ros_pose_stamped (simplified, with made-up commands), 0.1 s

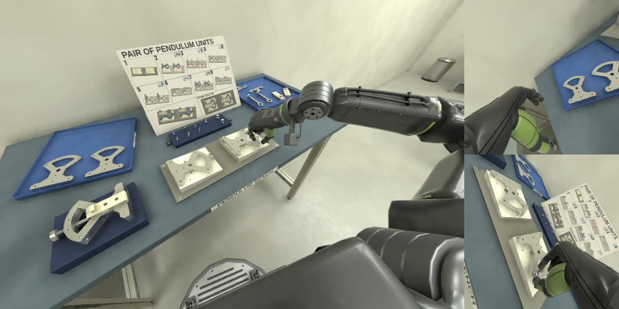R 444 -244 51, 23 -12 -97, 69 72 7, 9, tips 15 30 125, 15 64 126, 7 44 74, -10 40 65, -22 39 59. L 419 480 181, 1 0 -100, -96 -26 -1, 80, tips 15 1 124, 24 -95 125, 7 -94 125, -10 -40 66, -22 -39 60. Base. Camera 96 -26 408, 64 -22 -74, -33 -94 0
right_pose: {position: {x: 0.4436, y: -0.2437, z: 0.0512}, orientation: {x: 0.377, y: 0.917, z: -0.014, w: 0.130}}
right_gripper: {position: 0.0087}
right_thumb: {thumb_x: 0.0151, thumb_y: 0.0300, thumb_z: 0.1246}
right_index: {index_x: 0.0154, index_y: 0.0638, index_z: 0.1257}
right_middle: {middle_x: 0.0065, middle_y: 0.0436, middle_z: 0.0737}
right_ring: {ring_x: -0.0102, ring_y: 0.0403, ring_z: 0.0652}
right_little: {little_x: -0.0218, little_y: 0.0393, little_z: 0.0591}
left_pose: {position: {x: 0.4192, y: 0.4802, z: 0.1812}, orientation: {x: -0.795, y: 0.607, z: -0.004, w: 0.000}}
left_gripper: {position: 0.0804}
left_thumb: {thumb_x: 0.0150, thumb_y: 0.0009, thumb_z: 0.1243}
left_index: {index_x: 0.0241, index_y: -0.0949, index_z: 0.1253}
left_middle: {middle_x: 0.0067, middle_y: -0.0941, middle_z: 0.1251}
left_ring: {ring_x: -0.0099, ring_y: -0.0402, ring_z: 0.0661}
left_little: {little_x: -0.0216, little_y: -0.0387, little_z: 0.0596}
base: {forward: 0.0000, left: 0.0000, turn_left: 0.000}

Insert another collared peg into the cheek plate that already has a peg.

right_pose: {position: {x: 0.4432, y: -0.2389, z: 0.0676}, orientation: {x: 0.381, y: 0.916, z: -0.015, w: 0.130}}
right_thumb: {thumb_x: 0.0152, thumb_y: 0.0294, thumb_z: 0.1245}
right_index: {index_x: 0.0153, index_y: 0.0636, index_z: 0.1257}
right_middle: {middle_x: 0.0065, middle_y: 0.0436, middle_z: 0.0739}
right_ring: {ring_x: -0.0102, ring_y: 0.0403, ring_z: 0.0662}
right_little: {little_x: -0.0215, little_y: 0.0393, little_z: 0.0591}
left_pose: {position: {x: 0.4189, y: 0.4801, z: 0.1814}, orientation: {x: -0.795, y: 0.607, z: -0.004, w: 0.001}}
left_thumb: {thumb_x: 0.0150, thumb_y: 0.0008, thumb_z: 0.1243}
left_index: {index_x: 0.0240, index_y: -0.0956, index_z: 0.1252}
left_middle: {middle_x: 0.0068, middle_y: -0.0939, middle_z: 0.1251}
left_ring: {ring_x: -0.0099, ring_y: -0.0402, ring_z: 0.0663}
left_little: {little_x: -0.0213, little_y: -0.0388, little_z: 0.0587}
base: {forward: 0.0002, left: -0.0002, turn_left: 0.000}
